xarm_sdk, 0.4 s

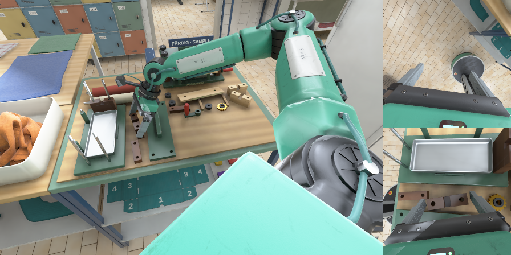R 585 -233 52, 16 47 -87, 95 -32 0, 105. L 442 455 300, 0 0 -100, 0 -100 0, 110. Base. Head -44 47. Camera 112 -54 533, 49 -47 -73, -69 -72 0
right.set_servo_cartesian([585.5, -232.6, 51.7, -180.0, -30.0, 71.5])
right.set_gripper_position(813)
left.set_servo_cartesian([441.9, 454.6, 299.9, 179.9, 0.1, 0.1])
left.set_gripper_position(850)
base.move(0.0, 0.0, 0.0)
head.move(-43.6, 47.2)

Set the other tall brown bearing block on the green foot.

right.set_servo_cartesian([585.4, -233.8, 52.2, -180.1, -30.2, 71.5])
right.set_gripper_position(459)
left.set_servo_cartesian([441.8, 454.6, 299.9, 179.9, 0.1, 0.1])
base.move(-0.1, 0.0, 0.0)
